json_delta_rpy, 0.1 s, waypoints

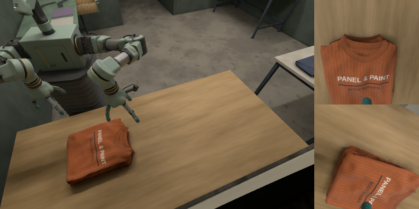R 393 36 280, -5 -1 -100, -17 99 0, 142, tips 0 -82 147, 71 41 147, -71 41 146. L 516 415 309, 5 15 -99, 70 70 14, 142, tips 0 82 147, 71 -41 146, -71 -41 146. Base. Camera 937 537 893, -61 4 -79, 10 99 -2

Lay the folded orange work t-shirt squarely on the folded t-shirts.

{"done": true}
